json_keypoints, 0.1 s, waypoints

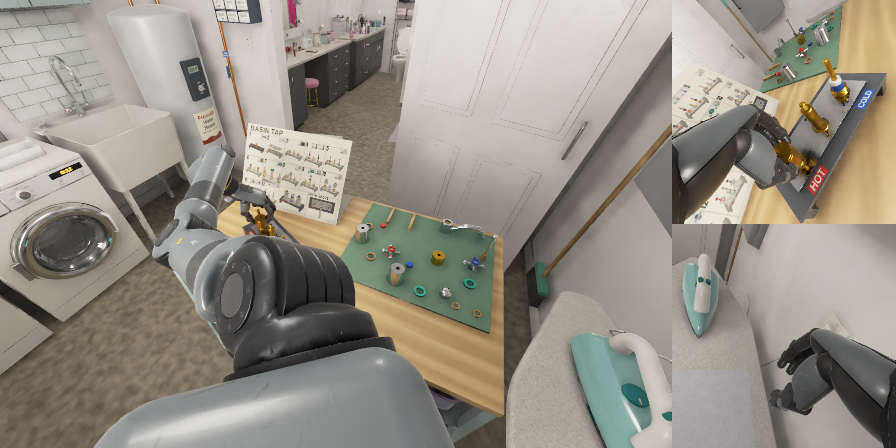R 527 -238 1109, 0 0 -100, 98 18 0, 34, tips 17 21 123, 26 72 125, 6 72 125, -15 72 121. L -23 777 969, 2 3 -100, -100 -3 -2, 29, tips 17 -25 123, 26 -69 124, 6 -70 124, -13 -42 57. Base. Head 77 43. Camera 69 81 1550, 17 72 -68, 97 -23 0
{"right": {"points": [526.8, -237.3, 1228.6, 500.2, -242.5, 1108.7, 553.4, -232.8, 1108.6], "thumb": [16.6, 21.5, 123.4], "index": [25.8, 72.1, 124.8], "middle": [5.6, 72.0, 124.5], "ring": [-14.9, 72.4, 121.0]}, "left": {"points": [-25.1, 772.7, 1088.8, -46.9, 776.0, 968.3, 1.8, 777.6, 969.4], "thumb": [16.7, -24.6, 123.4], "index": [25.6, -69.3, 124.5], "middle": [5.6, -70.4, 124.3], "ring": [-13.5, -42.0, 56.9]}, "base": [0.0, 0.0, 0.000], "head": [1.339, 0.743]}

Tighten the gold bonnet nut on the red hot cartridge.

{"right": {"points": [528.0, -237.8, 1228.9, 499.8, -243.0, 1109.1, 554.3, -233.0, 1108.7], "thumb": [16.7, 22.2, 123.7], "index": [25.9, 72.5, 124.8], "middle": [5.6, 72.2, 124.1], "ring": [-15.0, 72.5, 121.0]}, "left": {"points": [-24.5, 772.6, 1089.3, -39.6, 774.9, 969.0, -5.1, 778.5, 969.7], "thumb": [16.7, -26.6, 122.9], "index": [25.6, -68.8, 124.0], "middle": [5.6, -69.4, 123.8], "ring": [-13.4, -42.5, 56.8]}, "base": [0.0, 0.1, 0.000], "head": [1.330, 0.743]}
